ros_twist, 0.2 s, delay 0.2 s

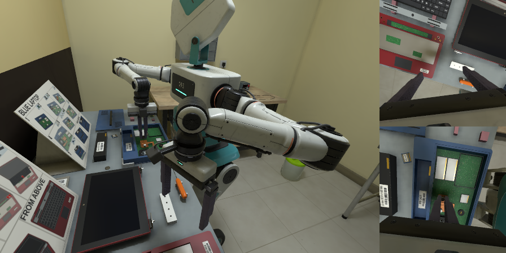R 300 -86 51, -1 0 -100, -98 17 1, 11. L 347 412 117, 0 0 -100, 28 -96 0, 128. Base. Camera 526 684 512, -49 -75 -45, -86 50 9

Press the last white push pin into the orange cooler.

right_twist: {linear: {x: 0.001, y: 0.001, z: -0.029}, angular: {x: 0.00, y: 0.00, z: 0.00}}
right_gripper: {position: 0.000}
left_twist: {linear: {x: 0.000, y: 0.000, z: 0.000}, angular: {x: 0.00, y: 0.00, z: 0.00}}
left_gripper: {position: 0.128}
cmd_vel: {linear: {x: 0.000, y: 0.000}, angular: {z: 0.00}}
